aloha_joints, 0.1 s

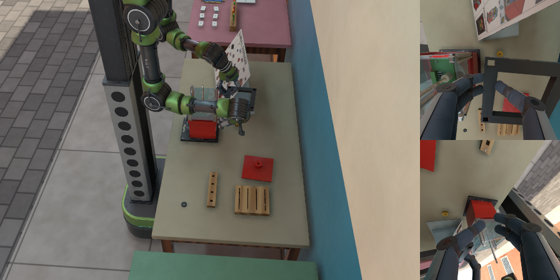R joints 13 -6 107 37 -99 158, 362 -191 261, -50 33 -80, -81 -51 30, 14, tips 0 -17 146, 12 15 147, -12 15 147. L joints -44 -14 117 -28 -73 -141, 366 27 257, 3 6 -100, 100 -9 2, 15, tips 0 16 144, 12 -17 146, -12 -16 146. Torso joints 827. Base. Camera 405 -1455 1538, -6 67 -74, 100 9 0
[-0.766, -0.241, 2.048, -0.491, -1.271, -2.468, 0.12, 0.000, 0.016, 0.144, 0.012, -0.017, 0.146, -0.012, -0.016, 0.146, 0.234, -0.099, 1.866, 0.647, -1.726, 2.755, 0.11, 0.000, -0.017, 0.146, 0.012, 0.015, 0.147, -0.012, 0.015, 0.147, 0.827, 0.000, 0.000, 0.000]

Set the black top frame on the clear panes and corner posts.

[-0.877, -0.325, 2.280, -0.537, -1.459, -2.421, 0.00, 0.000, -0.012, 0.128, 0.012, 0.007, 0.135, -0.012, 0.007, 0.135, 0.234, -0.099, 1.866, 0.647, -1.725, 2.755, 0.11, 0.000, -0.016, 0.146, 0.012, 0.015, 0.147, -0.012, 0.014, 0.146, 0.827, 0.000, 0.000, 0.000]
